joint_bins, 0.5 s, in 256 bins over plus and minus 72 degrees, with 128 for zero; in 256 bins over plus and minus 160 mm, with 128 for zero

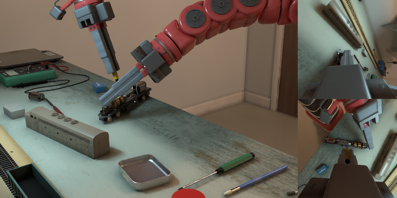R joints 56 24 -24 1 3 -32 -131, 597 -258 943, -16 30 -94, 84 54 3, 10. L joints -26 9 -11 15 -48 -13 108, 655 -186 899, 79 -23 -57, 43 -45 78, 0. Torso joints 826. Camera 991 447 1140, -54 -78 -32, -82 58 -3

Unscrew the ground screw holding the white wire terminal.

130 128 126 128 128 128 129 2 128 128 128 128 128 128 128 0 128
